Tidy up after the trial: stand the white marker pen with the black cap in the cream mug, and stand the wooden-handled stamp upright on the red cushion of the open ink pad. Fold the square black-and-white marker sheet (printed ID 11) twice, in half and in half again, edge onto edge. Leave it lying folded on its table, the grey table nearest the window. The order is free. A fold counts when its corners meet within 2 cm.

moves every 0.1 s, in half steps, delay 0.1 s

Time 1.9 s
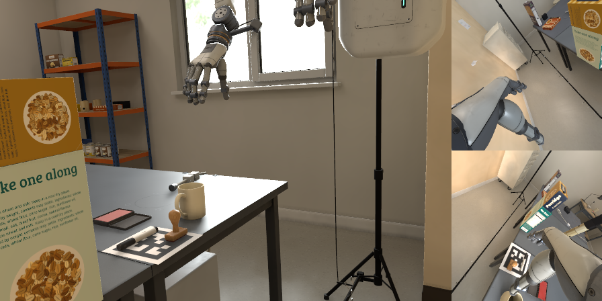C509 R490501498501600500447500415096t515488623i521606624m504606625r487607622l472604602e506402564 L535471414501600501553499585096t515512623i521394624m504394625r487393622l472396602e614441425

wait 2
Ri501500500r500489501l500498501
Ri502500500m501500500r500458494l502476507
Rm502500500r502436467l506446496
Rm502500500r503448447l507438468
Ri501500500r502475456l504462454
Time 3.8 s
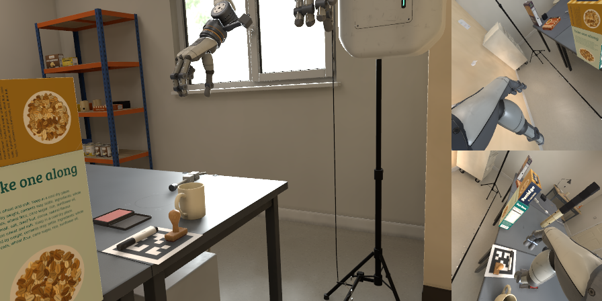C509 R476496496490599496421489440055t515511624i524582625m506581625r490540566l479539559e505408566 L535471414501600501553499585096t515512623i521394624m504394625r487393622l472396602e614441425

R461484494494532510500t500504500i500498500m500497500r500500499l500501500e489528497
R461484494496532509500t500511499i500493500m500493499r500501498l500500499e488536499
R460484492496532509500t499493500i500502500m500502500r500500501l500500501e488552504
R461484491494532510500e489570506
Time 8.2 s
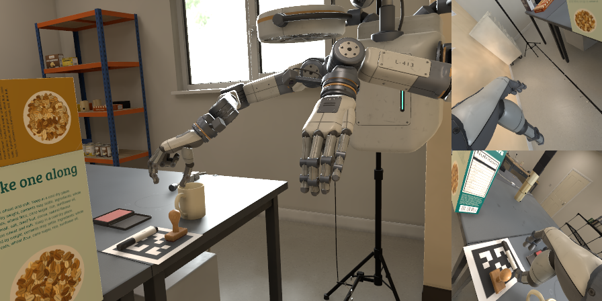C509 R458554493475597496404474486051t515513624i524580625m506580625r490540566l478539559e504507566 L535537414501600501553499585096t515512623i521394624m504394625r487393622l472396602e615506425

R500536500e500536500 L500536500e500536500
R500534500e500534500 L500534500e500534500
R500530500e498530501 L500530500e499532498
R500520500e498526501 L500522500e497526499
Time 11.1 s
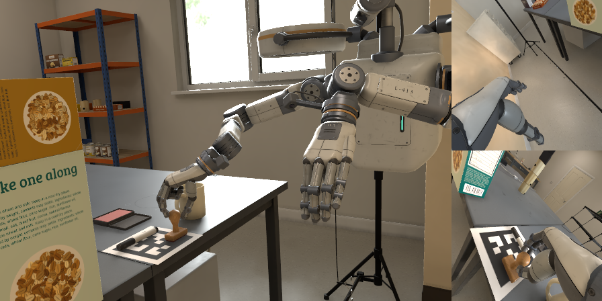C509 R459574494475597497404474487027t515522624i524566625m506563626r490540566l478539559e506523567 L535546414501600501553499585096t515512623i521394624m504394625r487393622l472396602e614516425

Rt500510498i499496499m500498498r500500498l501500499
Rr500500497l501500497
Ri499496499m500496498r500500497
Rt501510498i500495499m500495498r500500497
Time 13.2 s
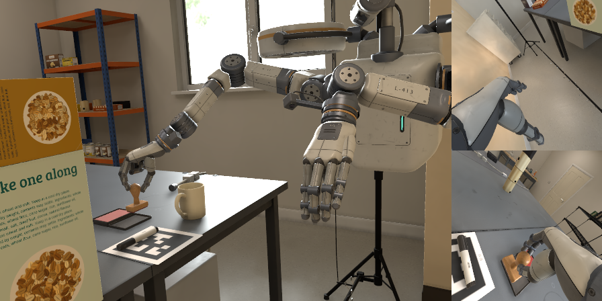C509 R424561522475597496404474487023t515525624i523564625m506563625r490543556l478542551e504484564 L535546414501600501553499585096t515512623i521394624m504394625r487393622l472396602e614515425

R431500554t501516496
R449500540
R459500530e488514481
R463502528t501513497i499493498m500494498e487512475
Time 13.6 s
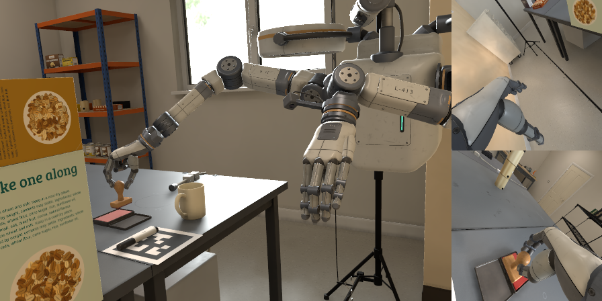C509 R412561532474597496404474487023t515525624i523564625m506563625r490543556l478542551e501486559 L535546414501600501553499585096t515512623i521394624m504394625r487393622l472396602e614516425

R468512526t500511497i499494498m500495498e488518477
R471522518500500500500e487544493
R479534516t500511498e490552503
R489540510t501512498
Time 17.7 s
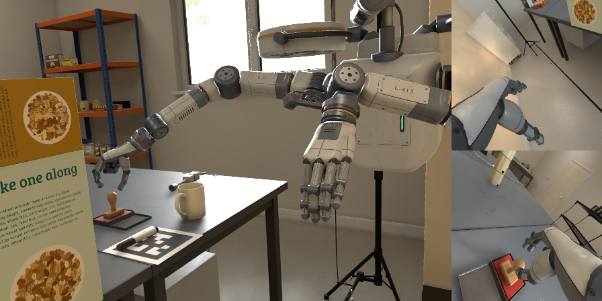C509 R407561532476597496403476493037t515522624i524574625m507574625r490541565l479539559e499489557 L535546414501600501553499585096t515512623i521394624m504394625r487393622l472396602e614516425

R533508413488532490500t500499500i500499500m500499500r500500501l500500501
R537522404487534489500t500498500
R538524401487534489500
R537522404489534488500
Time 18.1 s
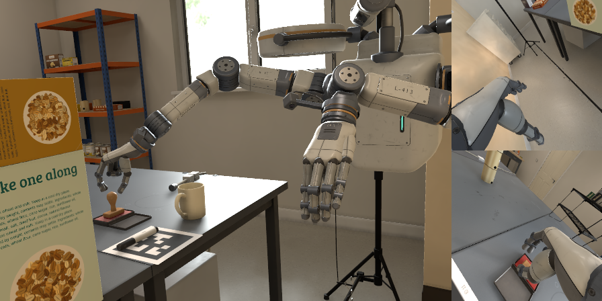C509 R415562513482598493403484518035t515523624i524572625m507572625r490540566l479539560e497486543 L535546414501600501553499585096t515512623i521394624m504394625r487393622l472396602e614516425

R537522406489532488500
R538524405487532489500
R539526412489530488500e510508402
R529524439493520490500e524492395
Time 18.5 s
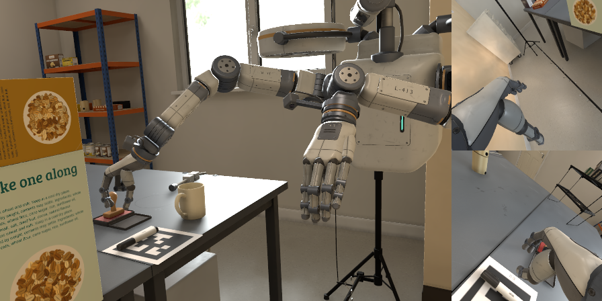C509 R424567492488599488410494543036t515521624i524573625m507573625r490540566l479539560e498487522 L535546414501600501553499585096t515512623i521394624m504394625r487393622l472396602e614516425

R509510475496508497500e523488427
R498498496
hold
hold
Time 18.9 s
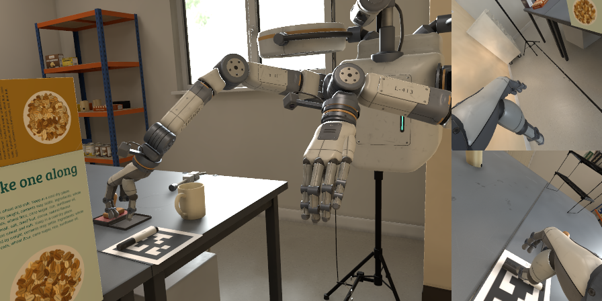C509 R426569487490599487412498548036t515521624i524572625m507573625r490540566l479539560e501486513 L535546414501600501553499585096t515512623i521394624m504394625r487393622l472396602e614516425

hold
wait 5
R500498500 L500502500
Re503500501 L500506500e500506500
Re504504503 L500514500e500514500
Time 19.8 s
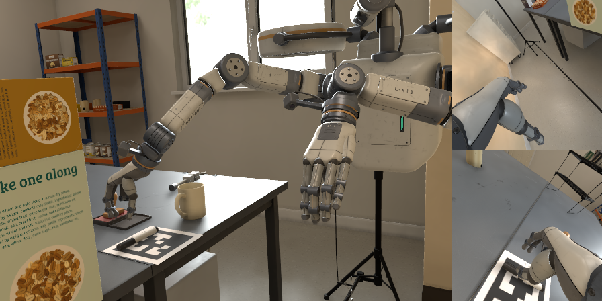C509 R426569487490599487412498548036t515521624i524572625m507573625r490540566l479539560e501486513 L535547414501600501553499585096t515512623i521394624m504394625r487393622l472396602e614516425

Re503506505 L500520500e500520500
R500498500e502508508 L500524500e500526500
Re503510510 L500530500e500532500
Re505512509 L500536500e500536500
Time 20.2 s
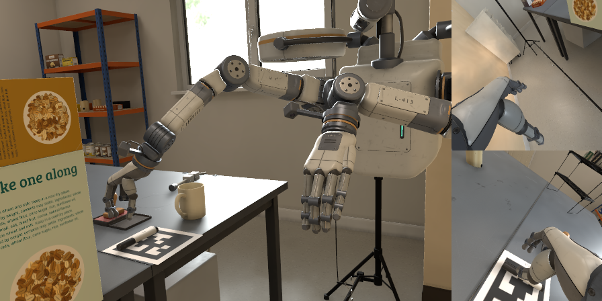C509 R426569487490599487412498548036t515521624i524572625m507573625r490540566l479539560e501488515 L535552414501600501553499585096t515512623i521394624m504394625r487393622l472396602e614522425

Re506514511 L500538500e500536500
R500498500e506516511 L500540500e500538500
Re506518511 L500538500e500538500
Re506520511 L500538500e500540500
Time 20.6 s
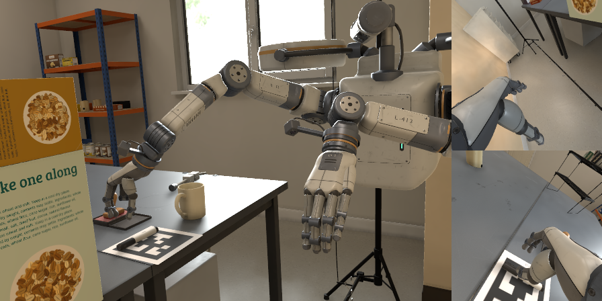C509 R426569487490599487412498548036t515521624i524572625m507573625r490540566l479539560e502491517 L535561414501600501553499585096t515512623i521394624m504394625r487393622l472396602e615530425

Re506520511 L500536500e500538500
Re506520511 L500532500e500534500
R500500500e505520509 L500528500e500530500
Re505516504 L500524500e500524500
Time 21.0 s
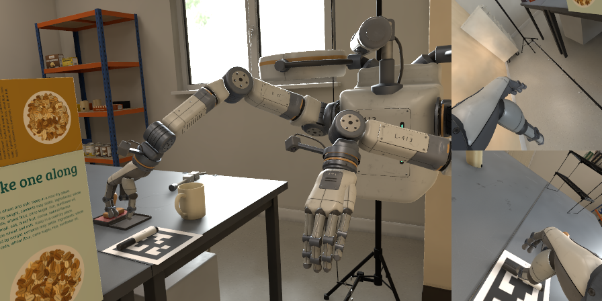C509 R426569487490599487412498548036t515521624i524572625m507573625r490540566l479539560e503496519 L535568414501600501553499585096t515512623i521394624m504394625r487393622l472396602e614538425

R500502500 L500518500e500518500
L500512500
hold
hold
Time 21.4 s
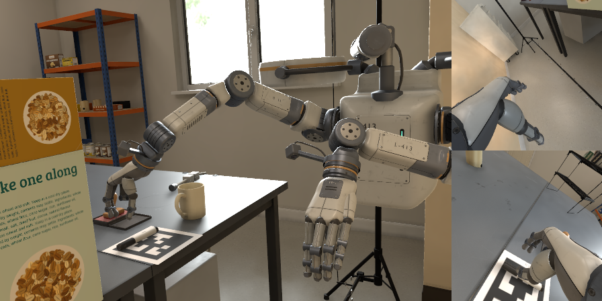C509 R426569487490599487412498548036t515521624i524572625m507573625r490540566l479539560e504497520 L535571414501600501553499585096t515512623i521394624m504394625r487393622l472396602e614540425

hold
R503526492498506501500e492520497
R506550486497510499500e485538492
R505556484496512497500e485542490
R504546486497510499500e487536489
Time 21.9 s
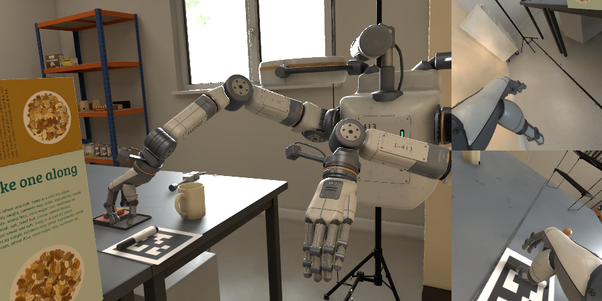C509 R427576485490599486415499552036t515521624i524572625m507573625r490540566l479539560e502503518 L535571414501600501553499585096t515512623i521394624m504394625r487393622l472396602e614541425

R503528492
hold
L500500500
R502500499499500498500
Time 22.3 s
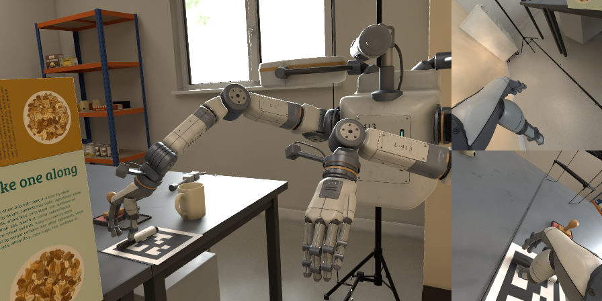C509 R427581483490598486417499555036t515521624i524572625m507573625r490540566l479539560e501506517 L535571414501600501553499585096t515512623i521394624m504394625r487393622l472396602e614541425

hold
hold
R501512502
R501522502
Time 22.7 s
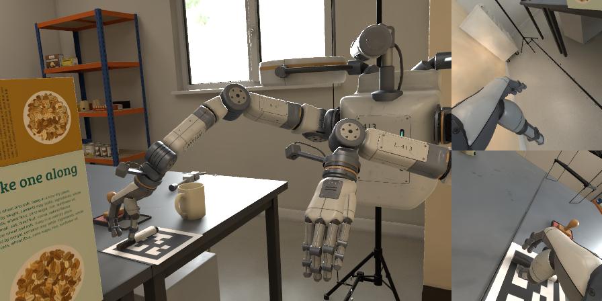C509 R427581483490598485417500555036t515521624i524572625m507573625r490540566l479539560e501506517 L535571414501600501553499585096t515512623i521394624m504394625r487393622l472396602e614541425

R501526502e495516503
R500522500e493518504
R500514500e496510502
Re498504501
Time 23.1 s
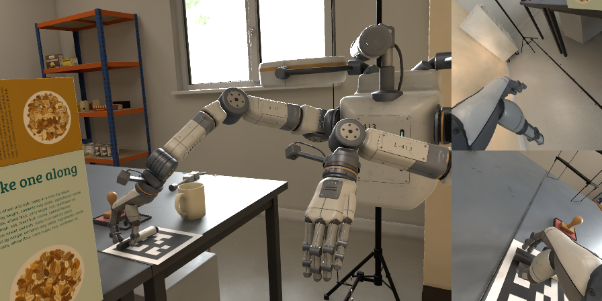C509 R427586484490598485417500555036t515521624i524572625m507573625r490540566l479539560e500509517 L535571414501600501553499585096t515512623i521394624m504394625r487393622l472396602e614541425

hold
hold
hold
R500504500
R500508500
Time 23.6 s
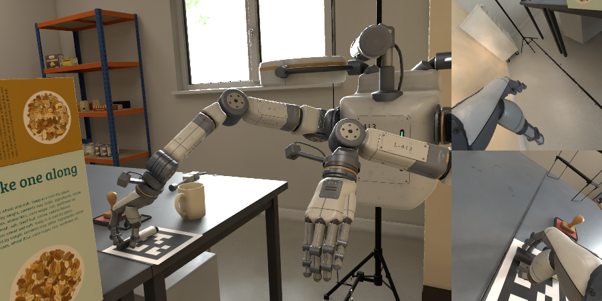C509 R427586484490598485417500555036t515521624i524572625m507573625r490540566l479539560e500510518 L535571414501600501553499585096t515512623i521394624m504394625r487393622l472396602e614541425

R500508500
R500500500
hold
hold
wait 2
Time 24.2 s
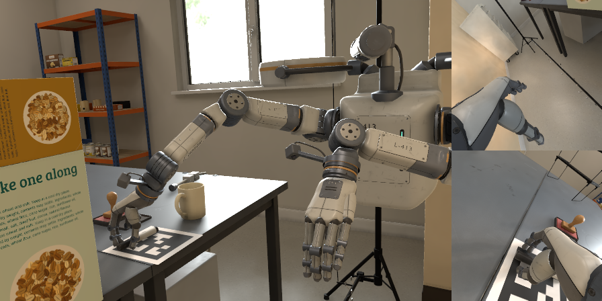C509 R427587484490598485417500555036t515521624i524572625m507573625r490540566l479539560e500510518 L535571414501600501553499585096t515512623i521394624m504394625r487393622l472396602e614541425

hold
R500498500
Rt500504500i500495500m500496500
R500498500
Rt500504500i500495500m500496500
Rt500504500i500495500m500496500
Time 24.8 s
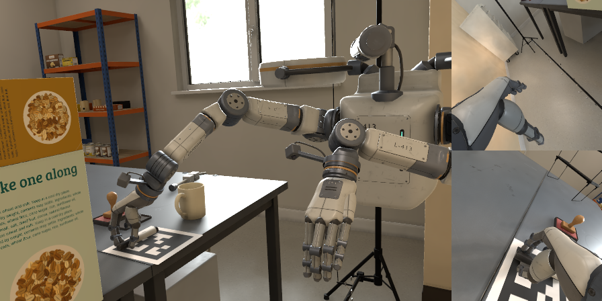C509 R427587484490598485417500555028t515525624i524568625m507569625r490540566l479539560e500510518 L535571414501600501553499585096t515512623i521394624m504394625r487393622l472396602e614541425

Ri500495500m500496500
Rt500503500i500495500m500496500
Rt500504500i500494500m500496500
Ri500494500m500496500
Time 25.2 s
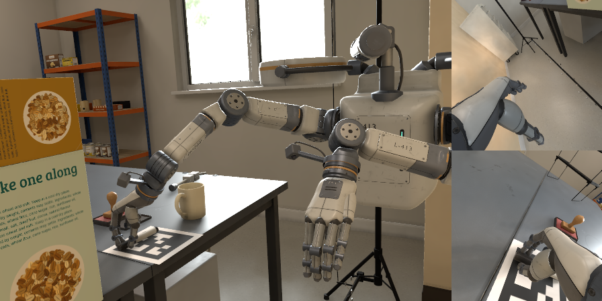C509 R427587484490598485417500555019t515528624i524562626m507564625r490540566l479539560e500510518 L535571414501600501553499585096t515512623i521394624m504394625r487393622l472396602e614541425

Rt500501500i500494500m500496500
Rt500499500i500500499m500495500
Rt500504499i499496499m500499500
Rt501514496i499494497m499497498r500500498l500500498
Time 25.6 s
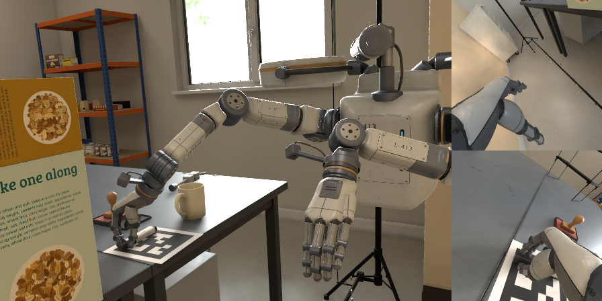C509 R427586484490598485417500555017t515527625i524559625m507560625r490540566l479539560e500510518 L535571414501600501553499585096t515512623i521394624m504394625r487393622l472396602e614541425

Rt502522494i498490497m499494497r500500497l501500497
Rt502523493i498489496m499492496
Rm500491496r500500497l501501497
Ri498487496r500500497
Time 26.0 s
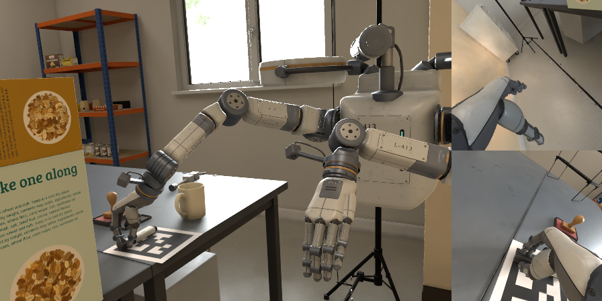C509 R427586484490598485417500555014t515531624i524559626m506561625r490540563l479539557e500510518 L535571414501600501553499585096t515512623i521394624m504394625r487393622l472396602e614541425

Rl500500498
Rr500500497l500500498
hold
Rt503521493r500501497l500501498
hold
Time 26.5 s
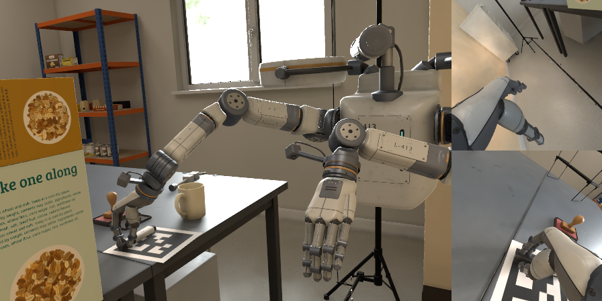C509 R427586484490598485417500555014t515531624i524558626m507561625r490541559l479540554e500510518 L535571414501600501553499585096t515512623i521394624m504394625r487393622l472396602e614541425

Rr500501498l500501498e495508512
hold
R500484500e497500515
R501456502r499501499l500501499
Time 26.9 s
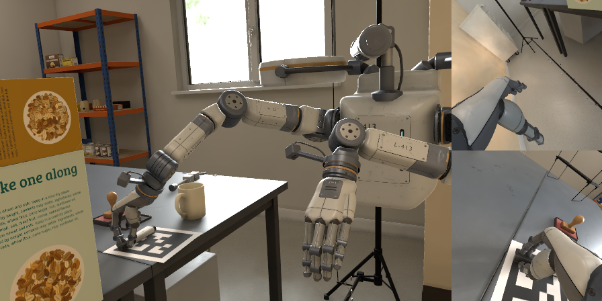C509 R427585484490598485417500555014t515531624i524558626m507561625r490541557l478541552e499510520 L535571414501600501553499585096t515512623i521394624m504394625r487393622l472396602e614541425

R504432512490496503500
R513420525479490507500
R520426537471488506500
R523436540469486505500
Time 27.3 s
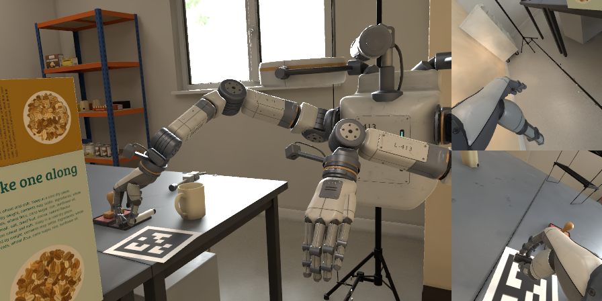C509 R430569488488595471414504550014t515531624i524558626m507561625r490542556l478542551e500502538 L535571414501600501553499585096t515512623i521394624m504394625r487393622l472396602e614541425

R523448535469486505500e512532629
R519456528473488505500e510566614
R515460528475490504500e506604594
R513464525480492504500e506636567
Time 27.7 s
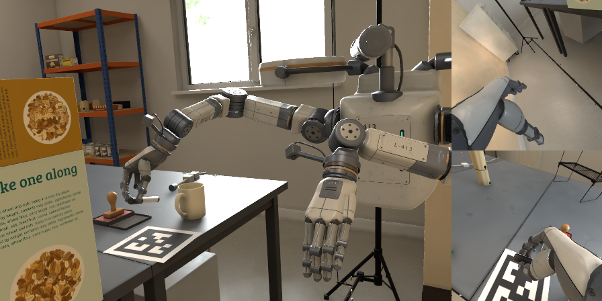C509 R434559494489586451409511540014t515531624i524558626m507561625r490542556l478542551e502515564 L535571414501600501553499585096t515512623i521394624m504394625r487393622l472396602e614540425

R514472518481492503500t504521493r500501499e504648525
R514476518483492502500e511636503
R512478519483492502500
R517476527479492502500
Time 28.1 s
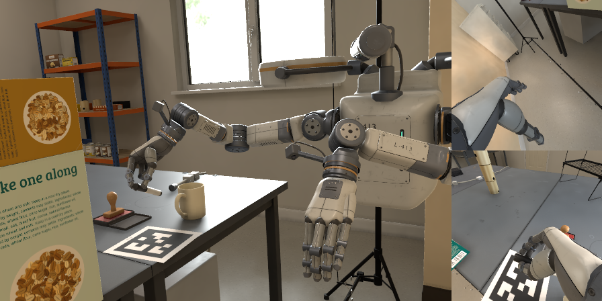C509 R438553497490578439406514532014t515530624i524558626m507561625r490543556l478542551e504543567 L535571414501600501553499585096t515512623i521394624m504394625r487393622l472396602e614541425

R523468535472488503500
R527464542467486506500
R529468541467486506500
R530472541467486506500
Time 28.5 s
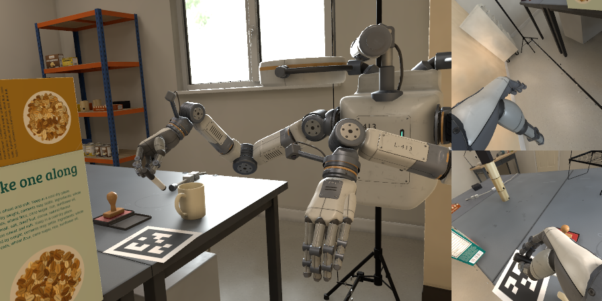C509 R443545505494562422403516520014t515530624i524558626m507561625r490543556l478542551e511559566 L535571414501600501553499585096t515512623i521394624m504394625r487393622l472396602e614541425

R531474542467484506500
R532478544465484507500
R534480543465484507500
R534484543467484506500
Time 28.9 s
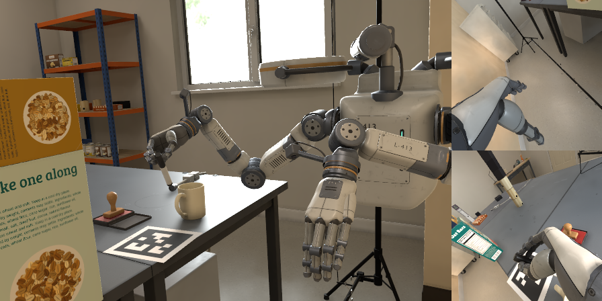C509 R451539514501539408401514505014t515530624i524558626m507561625r490543556l478542551e517570563 L535571414501600501553499585096t515512623i521394624m504394625r487393622l472396602e614541425

R534486543467484506500
R534488543467484506500
R536488542467486506500
R536488542467484506500
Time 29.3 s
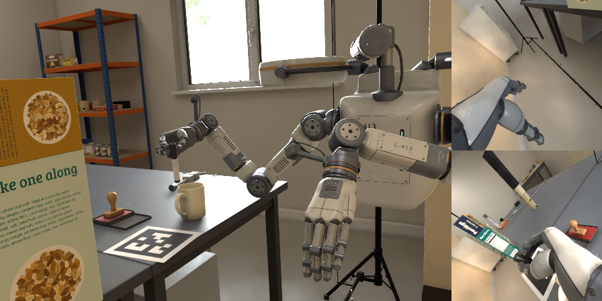C509 R459535524510515402401509491014t515530624i524558626m507561625r490543556l478542551e522576559 L535571414501600501553499585096t515512623i521394624m504394625r487393622l472396602e614541425

R536490542467484506500
R531504542469486505500
R525526539473488505500
R515548528483492502500
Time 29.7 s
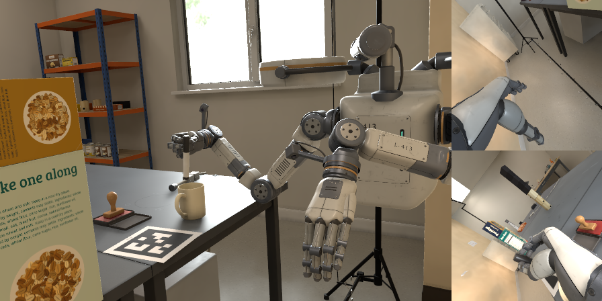C509 R466536533520493402402501480014t515530624i524558626m507561625r490543556l478542551e525581556 L535571414501600501553499585096t515512623i521394624m504394625r487393622l472396602e614541425

R505564518494496501500
R498574514
R496574514
R497568511
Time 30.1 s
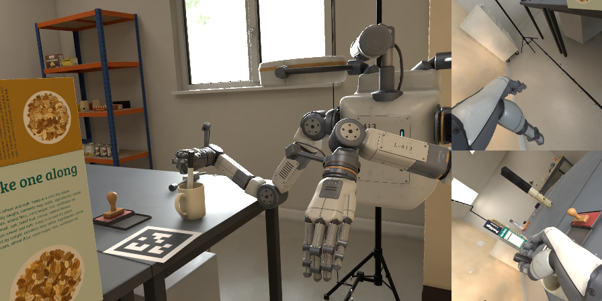C509 R466551537522490403402500478014t515530624i524558626m507561625r490543556l478542551e530584554 L535571414501600501553499585096t515512623i521394624m504394625r487393622l472396602e614541425

R497558508
R498538505t505521492i497488495
R499516503
hold
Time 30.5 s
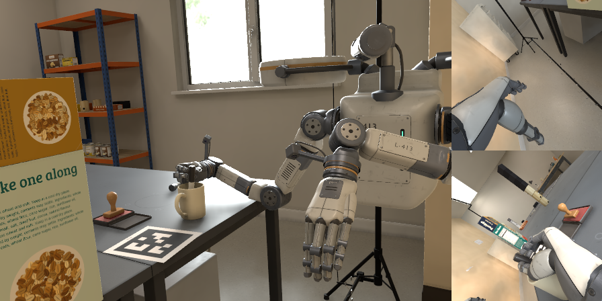C509 R466558538522491403402499478014t516531624i524559626m507560625r490543556l478542551e531585554 L535571414501600501553499585096t515512623i521394624m504394625r487393622l472396602e614540425

R498508501498500496500
hold
Rt502521493i498486495
R499510503
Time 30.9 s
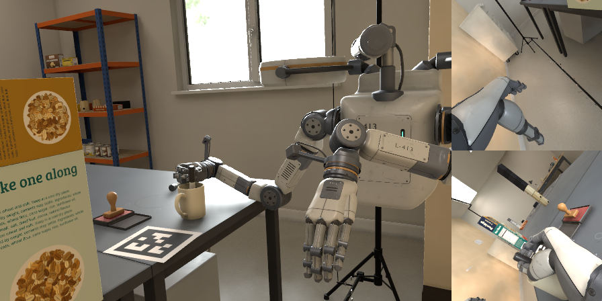C509 R466558538522491403402499478014t517531624i524559626m507560625r490543556l478542551e531585554 L536571414501600501553499585096t515512623i521394624m504394625r487393622l472396602e614541425

R499516503
R499520503
R498502501500500500500 L498500501
hold
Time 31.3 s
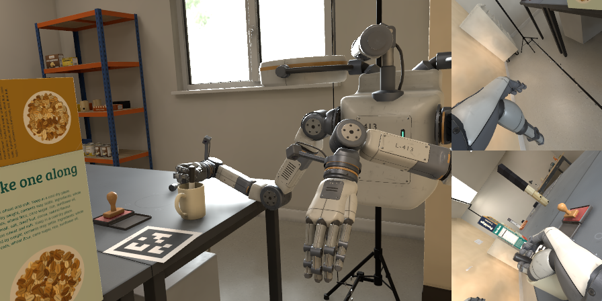C509 R466558538522491403403499478014t516530624i525558626m507560625r490543556l478542551e531585554 L536571414500600501553499585096t515512623i521394624m504394625r487393622l472396602e614541425

hold
R497504504 L497498504
hold
Rt501515496i497491497m499495498
Rt500504499i499497499m500498499
Rt500499500i500501500m500501500
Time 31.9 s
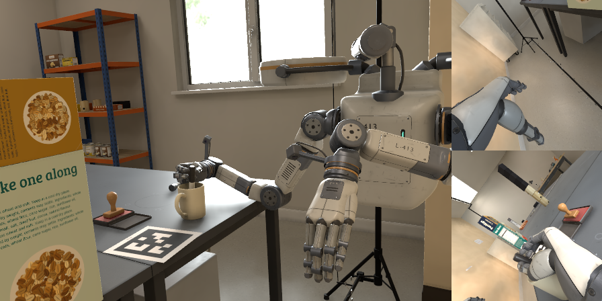C509 R466558538522491403403498478015t516529624i524559626m506560625r490543556l478542551e531585554 L536571414500600501553499585096t515512623i521394624m504394625r487393622l472396602e614541425

Rt501497500i501503500m500504500
Rt501496500i500507500m500506500r500500501
R496504502t500493500i500512499m500508500r500499502l500500503
Rt499497500i499509500m500505501r500498506l501498505
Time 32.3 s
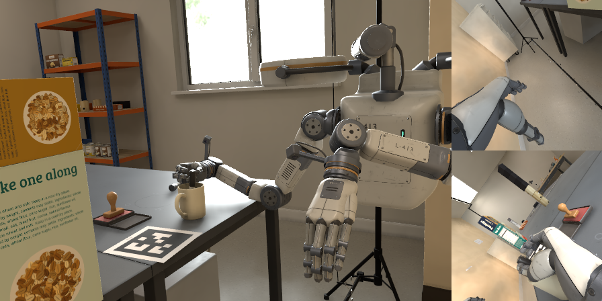C509 R466558538522491403403498478026t516525624i525565626m507566625r490542557l478542552e531585554 L536571414500600501553499585096t515512623i521394624m504394625r487393622l472396602e614541425

Ri499504500r500499504l501497506
Rr500497504l500499503
Rt499501500r500498503l500500502
Rr500499503l500500502
Rr500500502
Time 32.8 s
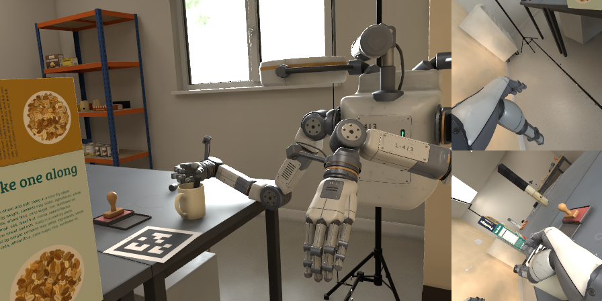C509 R466558538522491403403498478030t515524624i524570626m507569626r490539563l478540557e531585554 L536571414500600501553499585096t515512623i521394624m504394625r487393622l472396602e614541425

Rr500500502
Rr500501502l501500501
R496494502e500490500 L498492501e500490500
R496480502l501499501e500476500 L498476501e500476500
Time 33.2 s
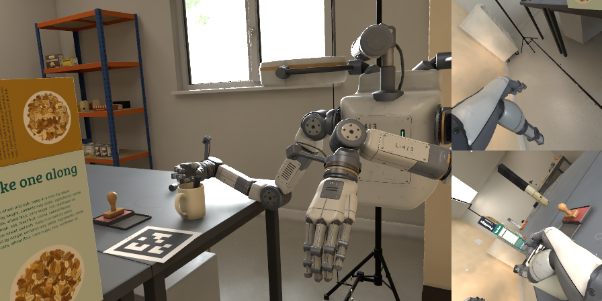C509 R466558538522491403403499478030t515524624i524569626m507569626r490540566l479540559e531584554 L535570414501600501553499585096t515512623i521394624m504394625r487393622l472396602e614540425

R500462500e500462500 L500462500e500462500
R502452499e500458500 L500454500e498456501
R500452500e498458501 L498450501e498454501
R500458500e500460500 L500456500e500458500
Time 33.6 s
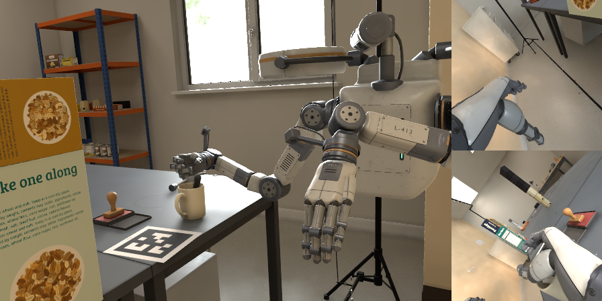C509 R466548538522491403403499478030t515524624i524569626m507569626r490540566l479539560e531576555 L535560415501600501553499585096t515512623i521394624m504394625r487393622l472396602e614531425

R500458500e500458500 L500458500e500460500
R500458500e500458500 L500460500e500460500
R500462500e502460499 L500462500e500460500
R500462500e502460499 L500462500e500460500
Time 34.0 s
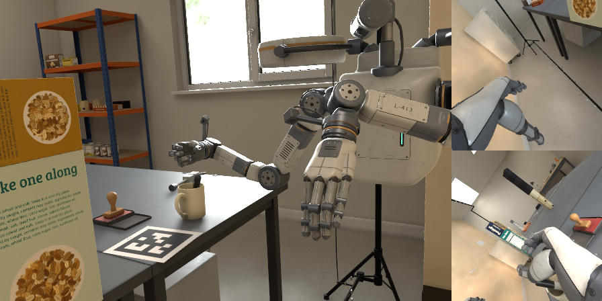C509 R466539538522491403403499478030t515524624i524569626m507569626r490540566l479539560e531566555 L535551414501600501553499585096t515512623i521394624m504394625r487393622l472396602e614522425

R500462500e502460499 L500462500e500460500
R500466500e502460499 L500466500e500462500
R500476500e504464498 L500476500e503468501
R500490500
